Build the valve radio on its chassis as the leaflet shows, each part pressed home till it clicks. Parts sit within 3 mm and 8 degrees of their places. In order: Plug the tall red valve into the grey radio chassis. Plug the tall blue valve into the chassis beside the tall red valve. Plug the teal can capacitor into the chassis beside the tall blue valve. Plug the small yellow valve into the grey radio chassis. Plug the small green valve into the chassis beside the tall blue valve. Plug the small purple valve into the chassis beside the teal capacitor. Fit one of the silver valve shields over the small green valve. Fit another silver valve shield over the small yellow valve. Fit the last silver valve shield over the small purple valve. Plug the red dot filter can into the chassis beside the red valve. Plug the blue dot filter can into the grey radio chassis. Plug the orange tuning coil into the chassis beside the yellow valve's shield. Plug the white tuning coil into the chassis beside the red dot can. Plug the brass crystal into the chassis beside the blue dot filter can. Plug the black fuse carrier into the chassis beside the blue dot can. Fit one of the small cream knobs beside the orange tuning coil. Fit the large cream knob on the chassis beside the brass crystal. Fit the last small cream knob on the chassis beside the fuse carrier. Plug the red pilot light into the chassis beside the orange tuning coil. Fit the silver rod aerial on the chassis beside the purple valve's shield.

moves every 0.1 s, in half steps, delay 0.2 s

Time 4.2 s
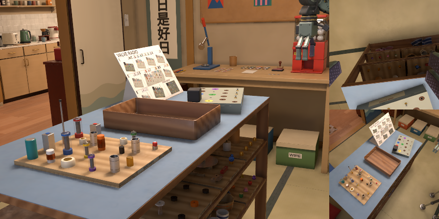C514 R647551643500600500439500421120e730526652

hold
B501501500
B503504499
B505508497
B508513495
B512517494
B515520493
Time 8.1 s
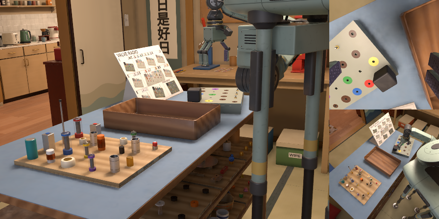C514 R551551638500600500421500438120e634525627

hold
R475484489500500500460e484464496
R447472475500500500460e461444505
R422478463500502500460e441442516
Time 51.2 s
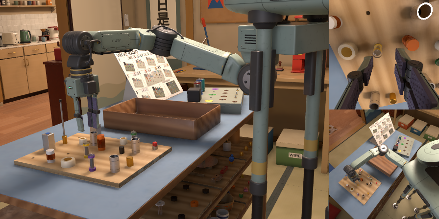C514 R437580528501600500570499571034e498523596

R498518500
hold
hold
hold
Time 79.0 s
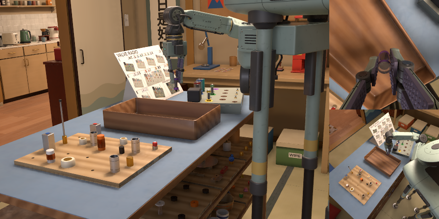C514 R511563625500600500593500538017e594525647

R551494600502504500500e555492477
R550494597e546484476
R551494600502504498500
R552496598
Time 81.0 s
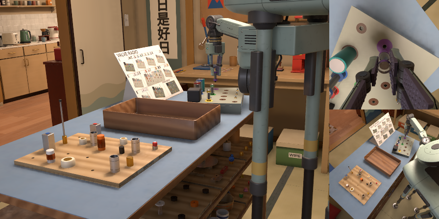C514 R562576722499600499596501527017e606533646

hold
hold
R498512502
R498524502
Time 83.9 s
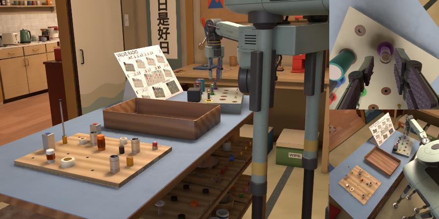C514 R561577721500600500596500527032e607534646

R435478413
R435486413
R433490412
R433494412e498496500
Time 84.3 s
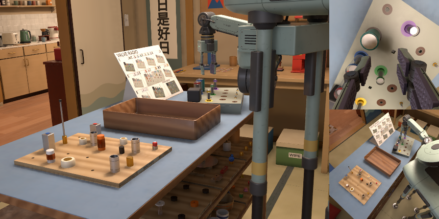C514 R550569706500600501596500527041e611529643

R431496408e494498503
R431498408
R431500408
R429500410
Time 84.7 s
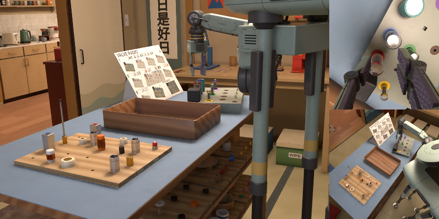C514 R536568687500600501596499527041e611528642

R431502412
R431502410
R431504410
R431504410
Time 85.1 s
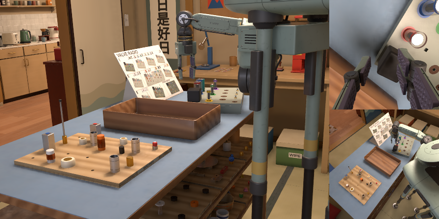C514 R521568668500600501596499527041e606525643

R433504412
R431504410
R433506410
R433506412e431490505
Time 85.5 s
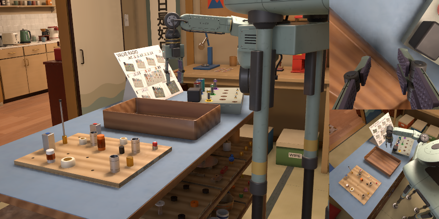C514 R507568649500600501596500527041e596521645

R435506413e422510512
R433506410e414522513
R431508408e411510504
R431508410e410496492
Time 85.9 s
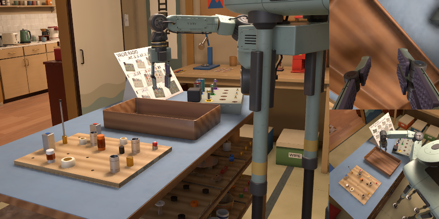C514 R493570630500600500596500527041e581519646

R435506415
R433508412e405506483
R431508410e399526485
R431510410e400518475
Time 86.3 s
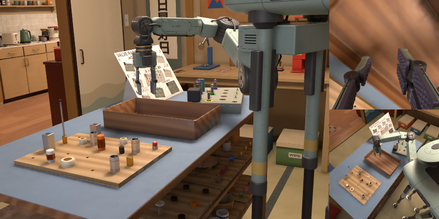C514 R478571611501600500596499527041e561519645

R433510408e406502463
R435510411
R433510412
R433512414
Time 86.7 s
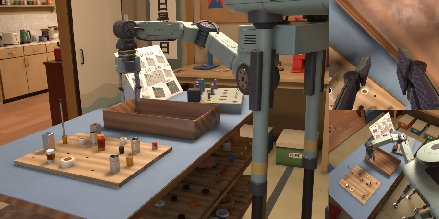C514 R464573591501600500596499527041e540522639

R433514414
R435516413
R433520410
R438526419
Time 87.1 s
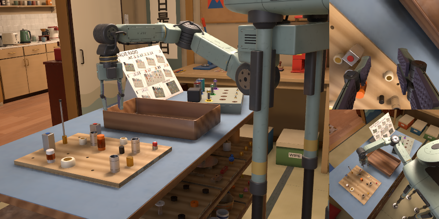C514 R450576573501600500596499527041e521522627

R457532446
R478536471
R491524489
hold
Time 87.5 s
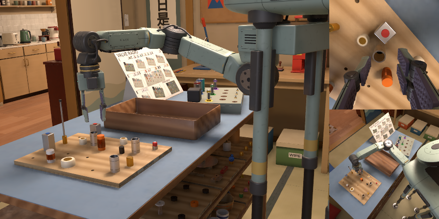C514 R438581556501600500596499527041e507525613

hold
R500500502
R500504502
R500520500
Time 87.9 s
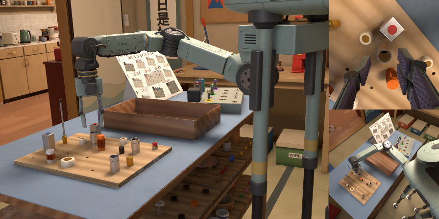C514 R437584555500600500596500527041e506526613

R500536500
R500546500e493528505
R500544500500500500493
R500538500
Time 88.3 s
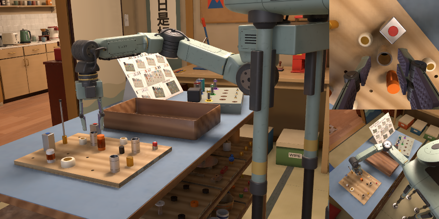C514 R436588555500600500596500527041e506528613

R500528500
R500514500
hold
hold
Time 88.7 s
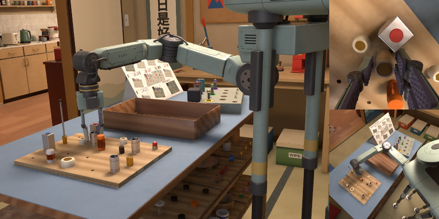C514 R436596555500600500596500527034e505532614

R500500500500500500466
hold
hold
hold
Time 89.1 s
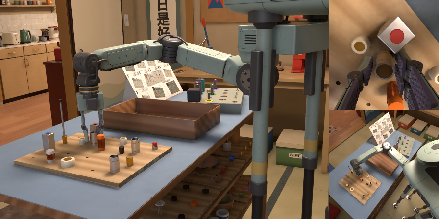C514 R436597555500600500596500527034e505533614

hold
hold
hold
hold
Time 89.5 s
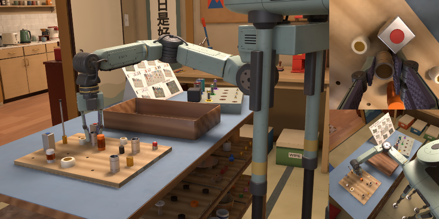C514 R436597555500600500596500527026e505533614

R500486500
R504472501
R521460509
R544458518500496500500
R568460531500492500500
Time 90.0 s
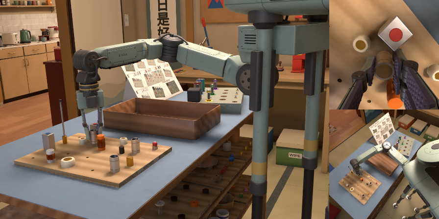C514 R437594555500600500596500527025e505531614

R586464540500488500500
R595468547500484498500
R594474549501484496500
R594478553501484496500e581496559
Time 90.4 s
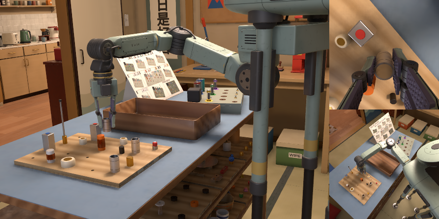C514 R450586561498600500595501532025e516525624

R592478555498484498500
R593478559498482498500
R591480560500482498500
R587482562500484498500
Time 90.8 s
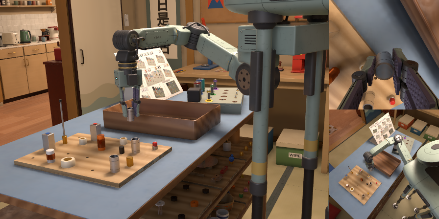C514 R470580572499600500590501543025e534523636

R586482566501484496500e600518539
R586482568501484496500e600524534
R582484569500484498500e605530528
R579484573500482498500e610526519
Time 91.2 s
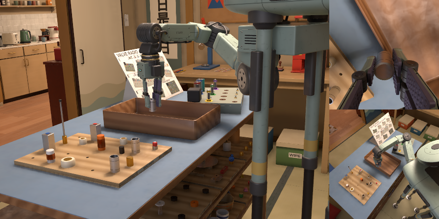C514 R489576585499600500584501554025e555525646

R579484577500482498500e623504504
R575484576500484498500e622498494
R574484580500484498500e621494482
R570486582500482498500e619486469
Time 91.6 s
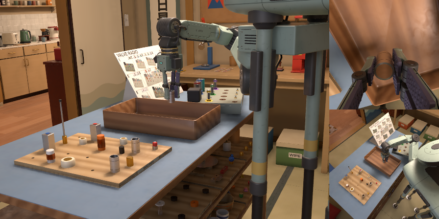C514 R506573600499600500577501564025e580529650

R569484586500482498500e612490464
R565484585500484500500e598496463
R561488587502484500500e584498463
R561490591502484498500e574492459
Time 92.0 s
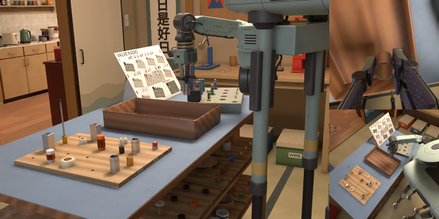C514 R521569618500600499568501574025e605528644

R558490592500484498500e562494462
R556492594500484500500e553492463
R552496594502484500500e543490467
R548502593502486498500e529502482
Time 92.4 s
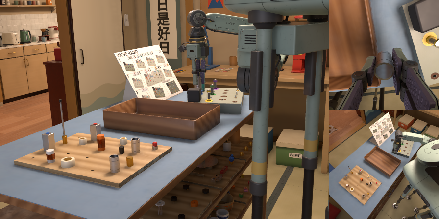C514 R534567637500600499559501581025e622527636

R543510586502488498500e520502487
R527524556e514492486
R511530526502498500500e510492489
R501520506
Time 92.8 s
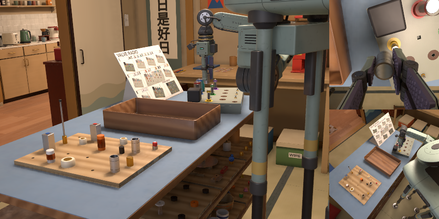C514 R545567656500600499550501587025e629527631

R500508502
hold
hold
R498506500
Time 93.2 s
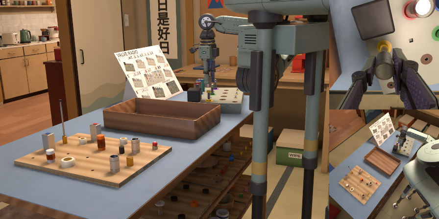C514 R546571659500600500549500587025e630526630

R500514498
R500518498
R500518500
R500522500
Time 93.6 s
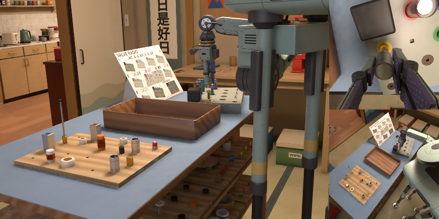C514 R546573659500600500549500587025e630527630

R500528500
R500534500
R500538500
R500538500
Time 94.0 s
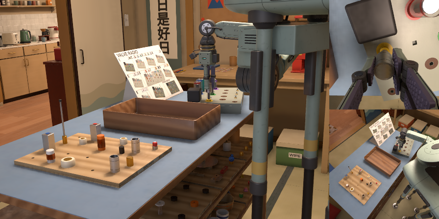C514 R546579659500600500549500587025e631529631

R500536500
R500532500
R500528500
hold
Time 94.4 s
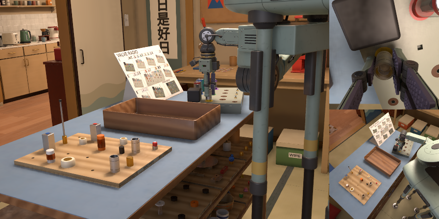C514 R546587659500600500549500587025e632533631

R500510500
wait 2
R500504500
R500500502
R500498502
hold
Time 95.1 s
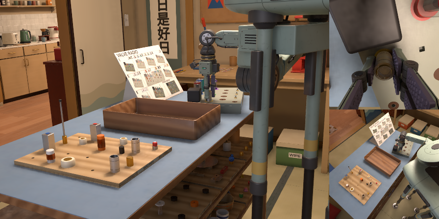C514 R546588659500600500549500587025e632534631

hold
hold
R500470500
R500442500
R500428500
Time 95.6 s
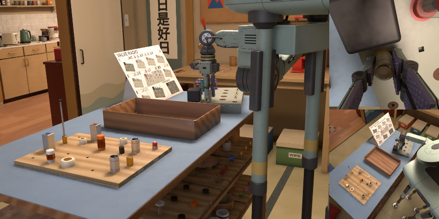C514 R546587660500600500549500587025e632534631

R500434500
R499448504
R503464508
R505474521
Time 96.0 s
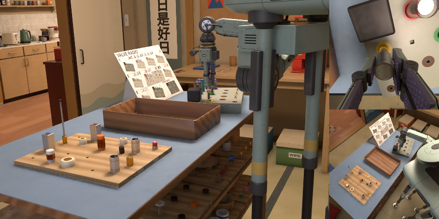C514 R546573660500600500549500587025e631528630

R510476534
R513478554
R517482573
R523488588
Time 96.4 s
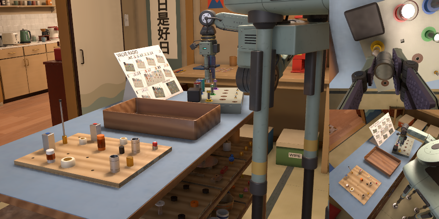C514 R548567665500600500549501587025e629525630

R524496590
R522502580
R516510561
R509516540
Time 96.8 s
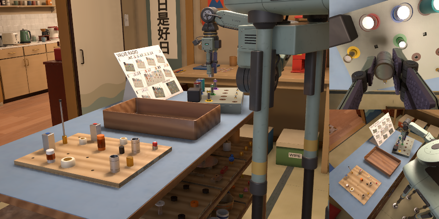C514 R552565683499600499549501587025e625526634

R505522523
R503526510
R501528504
R500518500
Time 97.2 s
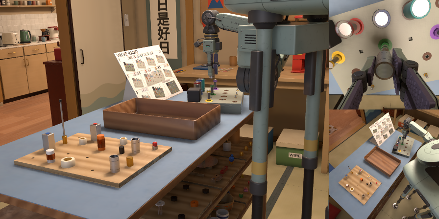C514 R554568691500600500549500587025e623528636

R500506500
hold
hold
R500506498
R503512496
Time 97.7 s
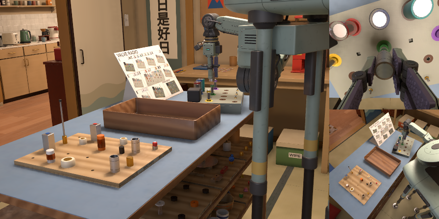C514 R554572691500600500549500587025e623529636

R502516498
R502518500
R500522500
R500526500
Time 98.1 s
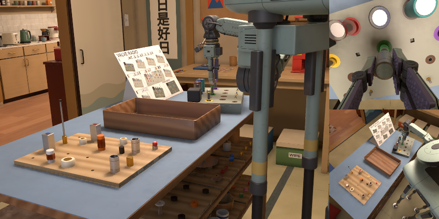C514 R554574691500600500549500587025e624530636

R498534500
R500538500
R500538500
R500538500
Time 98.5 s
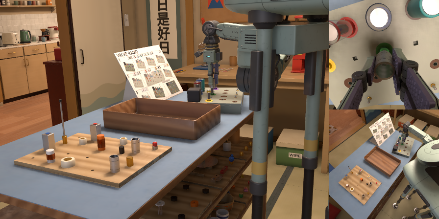C514 R554581691500600500549500587025e625533636

R500534500
R500526500
R500514500
hold
